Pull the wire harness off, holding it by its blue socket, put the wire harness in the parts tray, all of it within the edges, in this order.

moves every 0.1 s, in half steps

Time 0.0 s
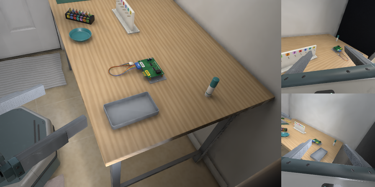C549 R469583313564517575577483438128e368633253 L455604482589525462473462412128e319593546

R498498500 L498498500
R499502508
R501506520500498502500
R506516546499498508500
R512526575498496512500
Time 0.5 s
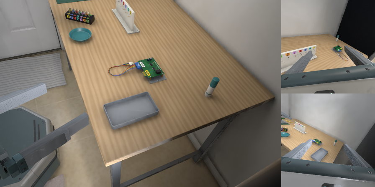C549 R470584315563518575577484439128e369633253 L455604482589525462473462412128e319592546

R518536604498496516500
R521544624497496521500
R524550634497498525500
R523552640498500527483
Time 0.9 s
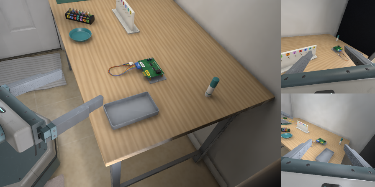C549 R474591333559525576580491441128e377629252 L455604482589525462473462412128e319592546

R523552640496500527500
R523552640496502527478e619484532
R523552640494504529500e631494555
R525554640494506529485e634510580
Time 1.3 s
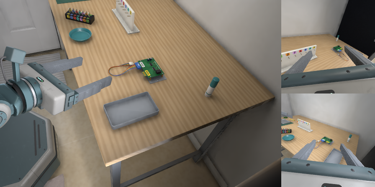C549 R478600356555536575580502440097e395627255 L455604482589525462473462412128e319592546

R527554640492508529500e638518606
R529556637490510530485e635526629
R531556635486514530500e630528650
R531558635484516528486 L498498498
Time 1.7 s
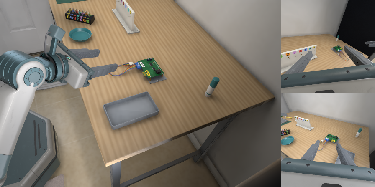C549 R483609377552548570575512436067e415631273 L455604482589525462473462412128e319593546

R534562633479520527500
R536566628477524525495
R540568618473528522500
R543572607470532520500
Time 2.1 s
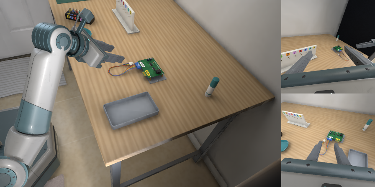C549 R489618395552561560567515427048e431634300 L455604483589525462473462412128e319593546

R546572588470534514500e558484645
R548572570469536510500e558466611
R543564547471532506500e554452573
R536550527476526503500e548448544
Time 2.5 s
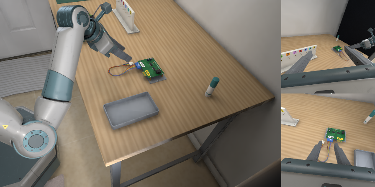C549 R497631411556575536549506413048e440630320 L455604483589525462473462412128e319593546

R524534511484518502500e536460523
hold
hold
R502500498
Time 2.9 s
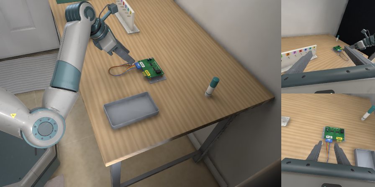C549 R500636412557578526542500409048e445625322 L455604483589525462473462412128e319593546

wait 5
R497496496
hold
hold
R499498496
hold
hold
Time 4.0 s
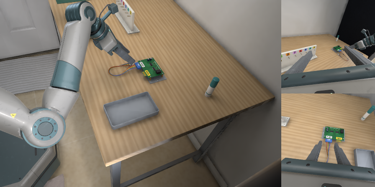C549 R500636412557578526542500409048e445625322 L455604483589525462473462412128e319593546

hold
R502502500e504494497
R506508501e507488493
R515518504e512480486
R521528505e509486489
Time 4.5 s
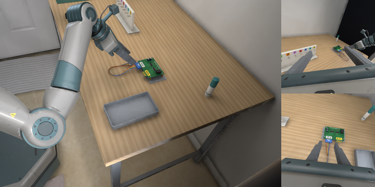C549 R502637413557578526542500409048e446623321 L455604483589525462473462412128e319592546

R527534508
R531538508
R527534508
R523530507
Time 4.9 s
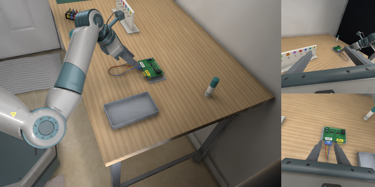C549 R506643414557578526542500409048e446623321 L455604483589525462473462412128e319592546

R519524507
R517522506
R513518506
R511516505
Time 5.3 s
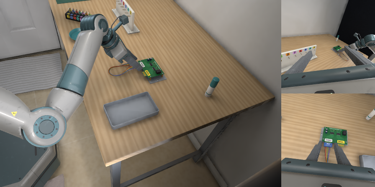C549 R509647415557578526542500409048e445623322 L455604483589525462473462412128e319592546

hold
hold
hold
R500500498500498500460
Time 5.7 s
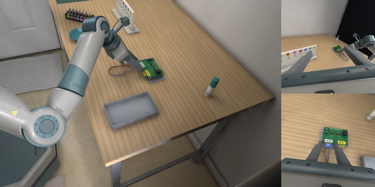C549 R510648416557578526542500409048e445624322 L455604483589525462473462412128e319592546

R500498498500498500460
R498498498500498500467
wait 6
R495498497
R491498495
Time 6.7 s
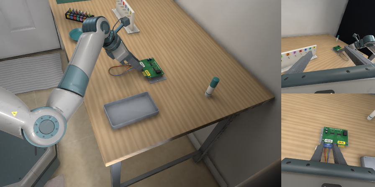C549 R510648416557578527543500410034e445624322 L455604483589525462473462412128e319592546

R487498494
R481498491
R474498487
R468498484500500502500 L495496497
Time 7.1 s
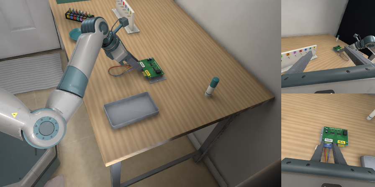C549 R510648416558577527543499410034e445624321 L455604483589525462473462412128e319592547

R466498485
R478498489
R491500491
hold
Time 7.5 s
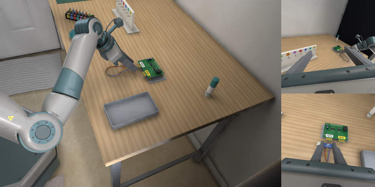C549 R505648414557577527543500410034e444625319 L454604483589525462473462412128e319592546

hold
hold
hold
R499486496
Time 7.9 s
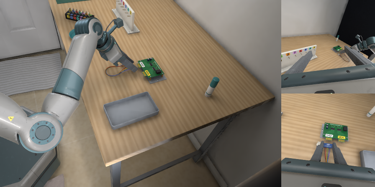C549 R505648413557578527543500410034e444625319 L455604483589525462473462412128e319592547

R501472494
R503442490500502500500
R504414485
R505388481500504500500e545436502
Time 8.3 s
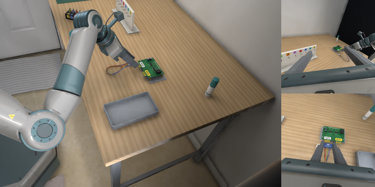C549 R505639412557577527542500409034e446622319 L455604483589525462473462412128e319592547

R509370477500504500500e556410494
R510362472500506500500e564382483
R512360468e558380482
R514362458500504502500e552374471
